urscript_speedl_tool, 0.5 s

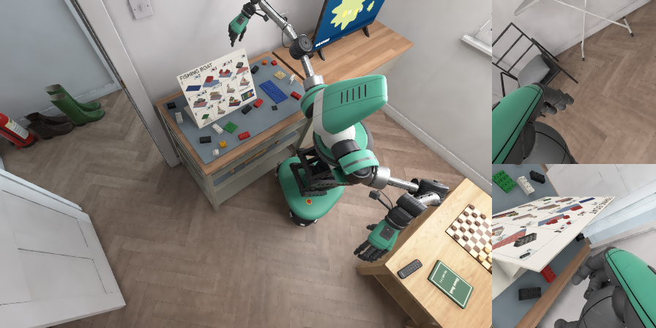R -21 775 1178, -19 97 17, -63 1 -77, 32, tips 15 14 124, 15 79 125, 6 44 75, -10 40 66, -21 39 59. L 482 849 130, 1 100 -1, 58 0 81, 96, tips 15 12 123, 21 -106 124, 4 -106 125, -13 -107 122, -28 -104 102. Base. Camera 1054, 4 88 46, 100 -4 0

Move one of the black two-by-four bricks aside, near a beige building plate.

speedl(in_tool([-0.018, 0.098, 0.262, -0.12, -0.14, -0.44]), a=5) # right
rq_move(170) # right
set_thumb([0.000, 0.000, 0.000]) # right
set_index([0.000, 0.000, 0.000]) # right
set_middle([0.000, 0.000, 0.000]) # right
set_ring([0.000, 0.000, 0.000]) # right
set_little([0.000, 0.000, 0.000]) # right
speedl(in_tool([0.000, 0.000, 0.000, 0.00, 0.00, 0.00]), a=5) # left
rq_move(0) # left
set_thumb([0.000, 0.000, 0.000]) # left
set_index([0.000, 0.000, 0.000]) # left
set_middle([0.000, 0.000, 0.000]) # left
set_ring([0.000, 0.000, 0.000]) # left
set_little([0.000, 0.000, 0.000]) # left
set_base([0.000, 0.000, 0.000])
